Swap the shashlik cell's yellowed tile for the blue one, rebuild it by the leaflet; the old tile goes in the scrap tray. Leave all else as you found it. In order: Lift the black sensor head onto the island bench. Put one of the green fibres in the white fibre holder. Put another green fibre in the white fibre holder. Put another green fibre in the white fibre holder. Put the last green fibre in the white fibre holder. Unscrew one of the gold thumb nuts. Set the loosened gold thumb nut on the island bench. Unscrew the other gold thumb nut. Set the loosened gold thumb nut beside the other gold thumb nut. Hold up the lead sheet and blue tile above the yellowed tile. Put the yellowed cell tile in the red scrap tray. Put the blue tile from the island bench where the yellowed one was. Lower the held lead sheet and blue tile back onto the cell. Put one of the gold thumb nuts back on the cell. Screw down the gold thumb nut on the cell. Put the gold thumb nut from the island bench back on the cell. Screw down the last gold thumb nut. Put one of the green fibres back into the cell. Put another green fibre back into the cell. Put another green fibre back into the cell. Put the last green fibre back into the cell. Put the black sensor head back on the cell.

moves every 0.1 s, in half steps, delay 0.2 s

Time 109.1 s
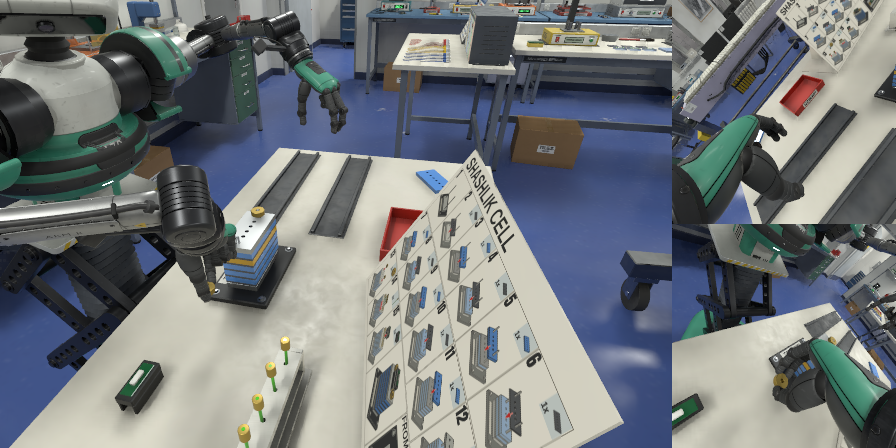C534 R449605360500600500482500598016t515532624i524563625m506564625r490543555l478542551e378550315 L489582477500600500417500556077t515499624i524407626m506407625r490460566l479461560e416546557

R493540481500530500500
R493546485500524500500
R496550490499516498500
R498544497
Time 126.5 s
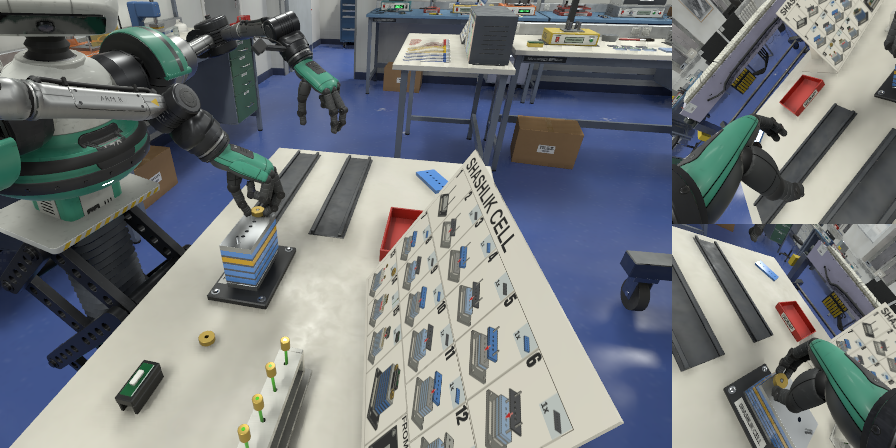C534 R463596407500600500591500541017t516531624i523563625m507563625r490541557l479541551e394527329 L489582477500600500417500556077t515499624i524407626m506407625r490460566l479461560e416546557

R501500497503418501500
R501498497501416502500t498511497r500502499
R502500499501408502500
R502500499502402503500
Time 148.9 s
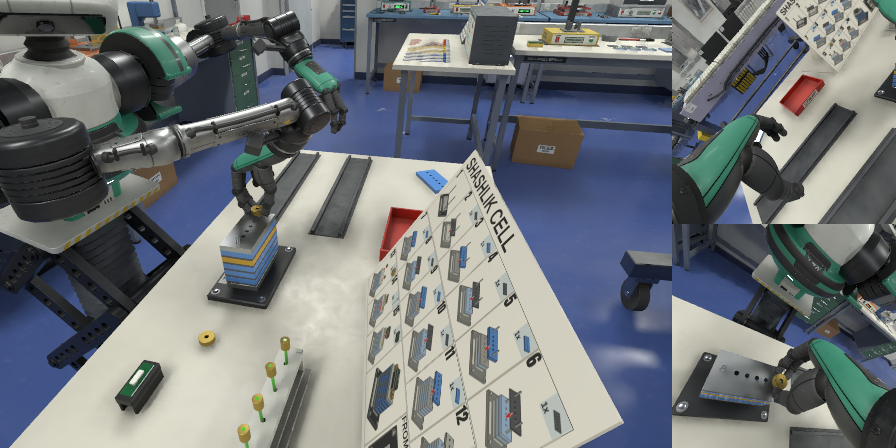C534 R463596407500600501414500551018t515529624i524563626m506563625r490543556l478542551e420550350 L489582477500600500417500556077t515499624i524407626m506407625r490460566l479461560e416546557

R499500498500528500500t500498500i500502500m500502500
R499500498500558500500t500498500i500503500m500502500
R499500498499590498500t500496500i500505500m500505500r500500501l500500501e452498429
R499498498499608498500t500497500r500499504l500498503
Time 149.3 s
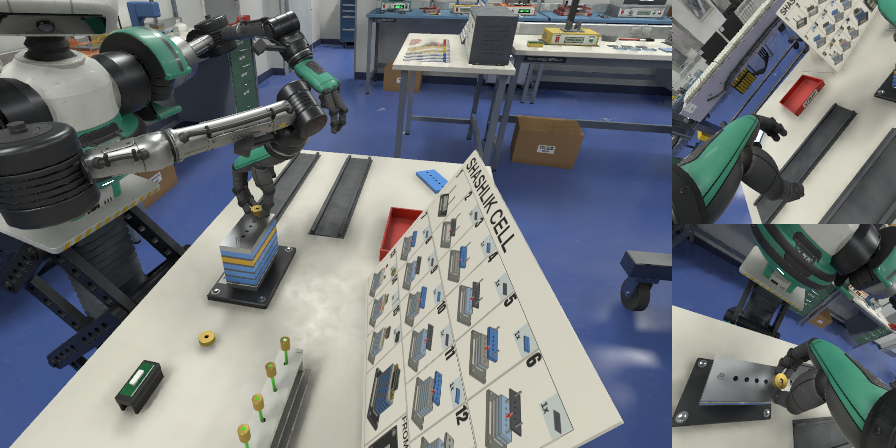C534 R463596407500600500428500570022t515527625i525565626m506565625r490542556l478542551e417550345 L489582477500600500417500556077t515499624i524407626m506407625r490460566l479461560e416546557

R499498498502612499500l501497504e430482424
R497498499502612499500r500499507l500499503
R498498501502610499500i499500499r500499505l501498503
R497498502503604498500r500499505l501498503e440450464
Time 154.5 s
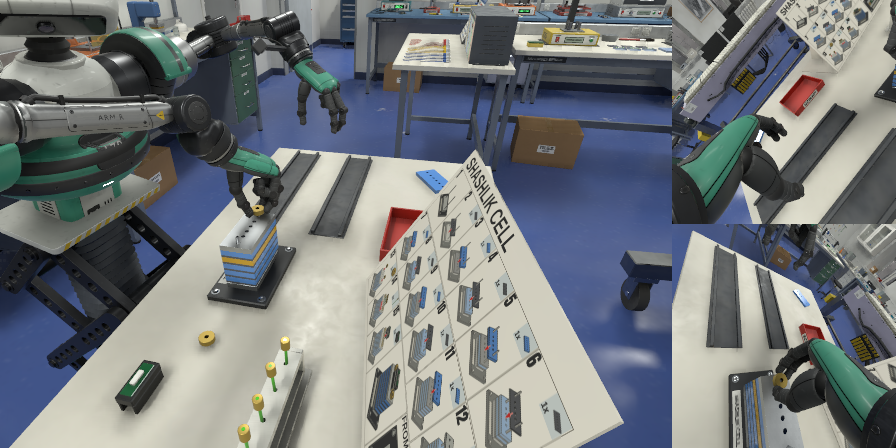C534 R463595407501600500567500574016t515532624i524564625m506563625r490543556l478542551e393534325 L489582477500600500417500556077t515499624i524407626m506407625r490460566l479461560e416546557

R500500500500402500500
R500500500502396499500
R500500500500390500500e567536552
R502500499501388502500
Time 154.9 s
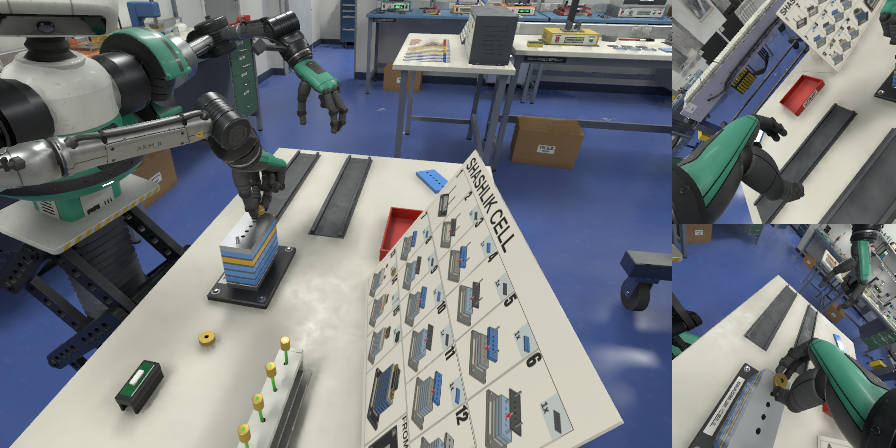C534 R463595407501600500505500600016t514531624i524564625m506563625r490543556l478542551e401547328 L489582477500600500417500556077t515499624i524407626m506407625r490460566l479461560e416546557

R501500502500388500500e572510578
R501500502500390500500
R500496500497398499500
R500488500497434499500e535490556
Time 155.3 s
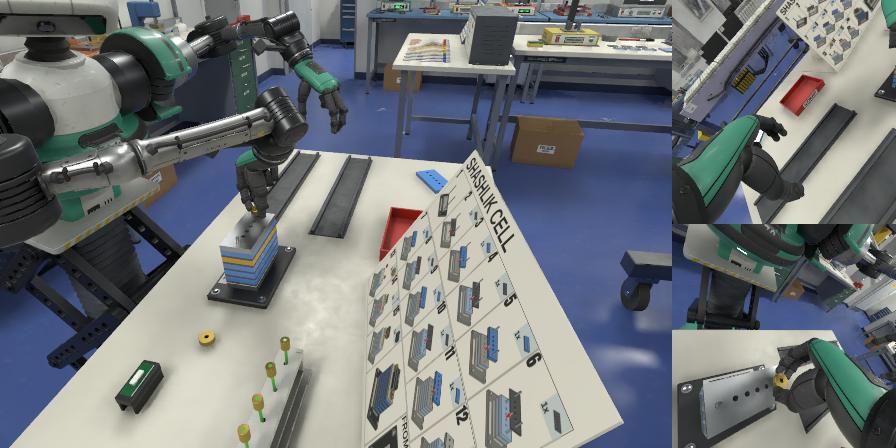C534 R463595407501600502432499574017t514531624i524563625m506563625r490543556l478542551e415550343 L489582477500600500417500556077t515499624i524407626m506407625r490460566l479461560e416546557

R500480500497472499500
R499478498
R499484498
hold
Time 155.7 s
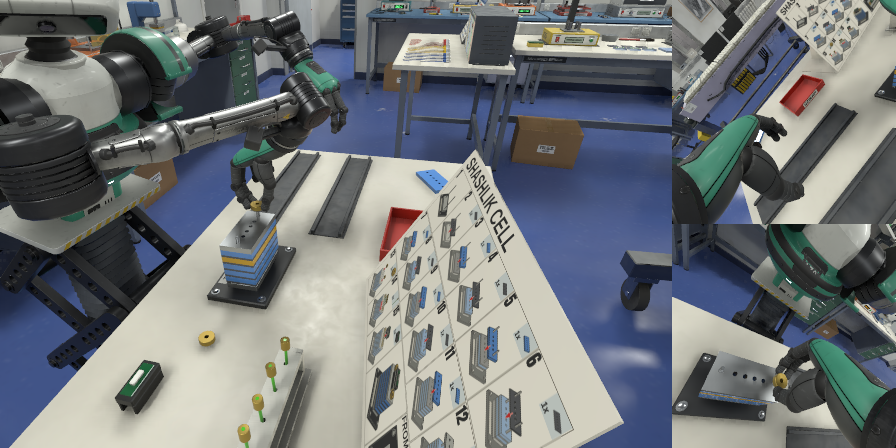C534 R463592407500600502413499550017t514531624i524563625m506563625r490543556l478542551e419548350 L489582477500600500417500556077t515499624i524407626m506407625r490460566l479461560e416546557

R500496500498502501500
hold
R500498500
hold
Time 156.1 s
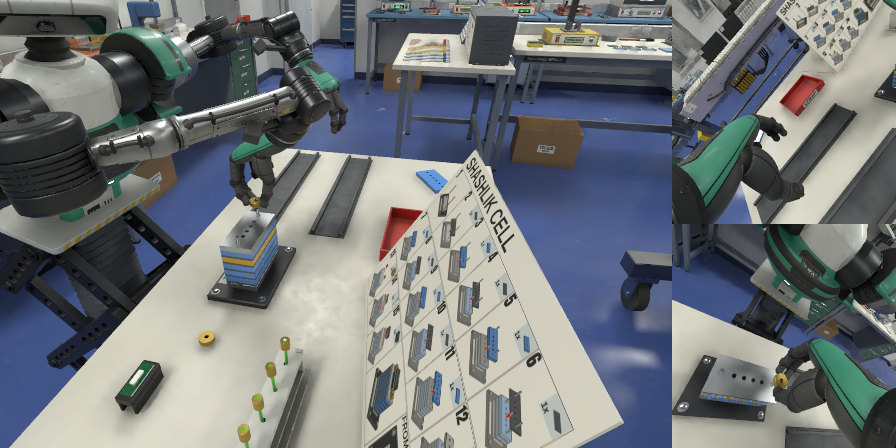C534 R463591407500600501414499551017t514531624i524563625m506563625r490543556l478542551e420548350 L489582477500600500417500556077t515499624i524407626m506407625r490460566l479461560e416546557

R500498500
R500496500
R499494498
R497494495500502500500t502511497
R486496481500512500500
R475500464500522500500
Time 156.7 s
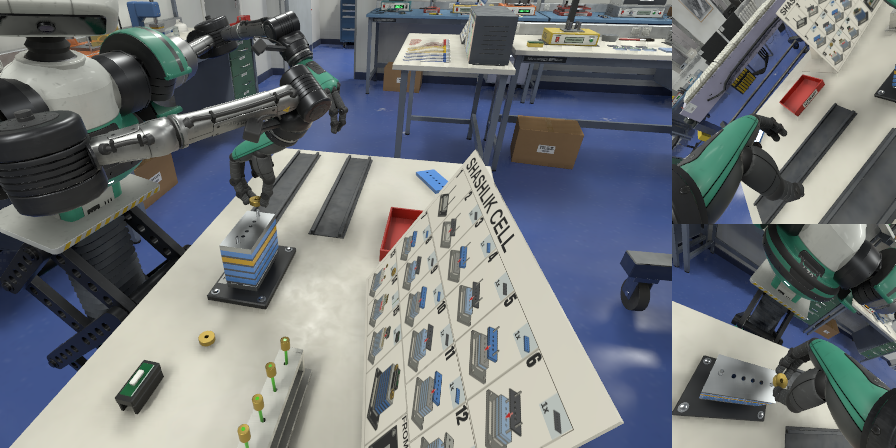C534 R463590407500600501414500551017t514531624i524563625m506563625r490543556l478542551e419548350 L489582477500600500417500556077t515499624i524407626m506407625r490460566l479461560e416546557

R466502448500530500500t501507498i500497499m500496498e452500429
R461502440500536500500t501508498e437498421
R457500437500538500500e428500422
R458502439500538500500t501509498i499496499m500495498e425504428
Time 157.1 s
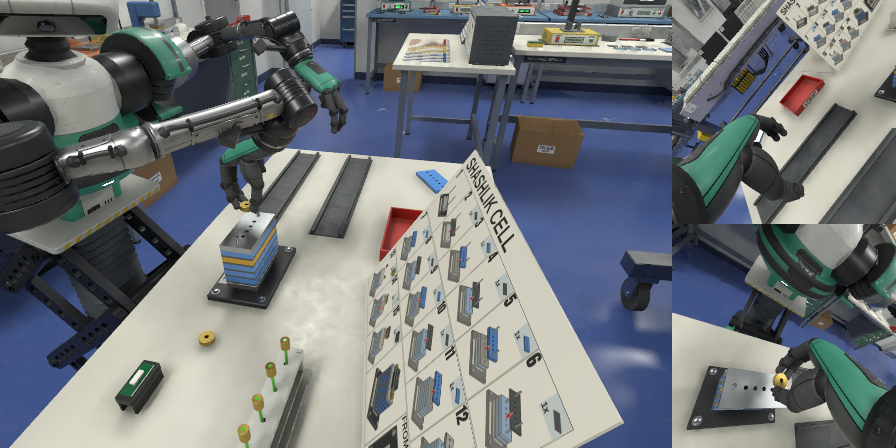C534 R458591399500600500424500565017t515531624i524564625m506563625r490543556l478542551e410548336 L489582477500600500417500556077t515499624i524407626m506407625r490460566l479461560e416546557

R459504441500538500500t501510497e423504437
R459508441501538502500i499495499e419510442
R463514443501538502500t500511497m500494498e420510450
R465524447501538502500e420512458
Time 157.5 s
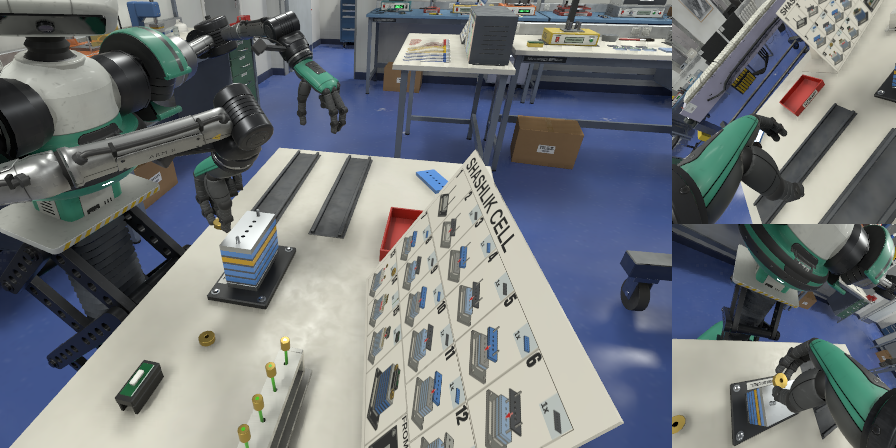C534 R449591386501600500445501583017t515531624i524564625m506563625r490543556l478542551e394549322 L489582477500600500417500556077t515499624i524407626m506407625r490460566l479461560e416546557

R468534452500538500500t500509498m500495498
R470544455500538500500t500507498i499496498
R472550458500538500500t501508498
R474552462500536500500t501507498i499497499m500496498
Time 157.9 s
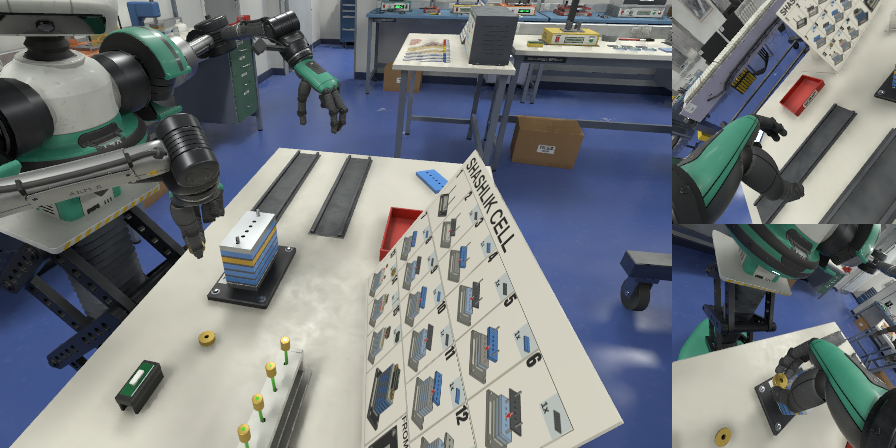C534 R442597375501600500470500595017t515531624i524563625m506563625r490543556l478542551e377552314 L489582477500600500417500556077t515499624i524407626m506407625r490460566l479461560e416546557

R474554465500534500500t501508498m500496499
R477552467500532500500
R482552474500526500500t500508498i499496499
R487552482500520500500
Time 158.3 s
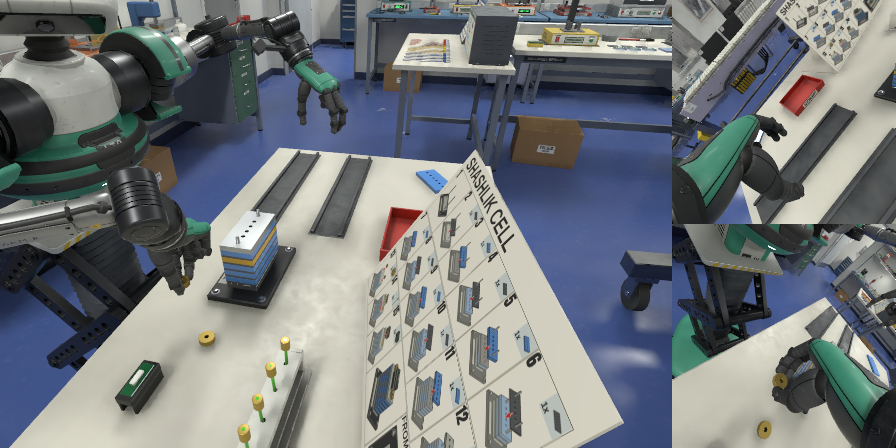C534 R437609367501600500495500600017t515531624i524564625m506563625r490543556l478542551e363556311 L489582477500600500417500556077t515499624i524407626m506407625r490460566l479461560e416546557

R492548491
R498540497
R501530497500500500500
R502518499e504498500
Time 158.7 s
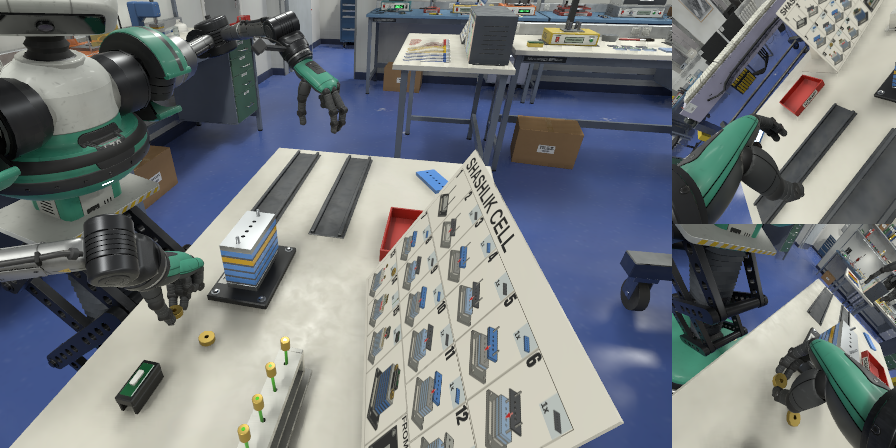C534 R434619363501600500507500600017t515531624i524564625m506563625r490543556l478542551e359558311 L489582477500600500417500556077t515499624i524407626m506407625r490460566l479461560e416546557

R498508501
hold
hold
hold
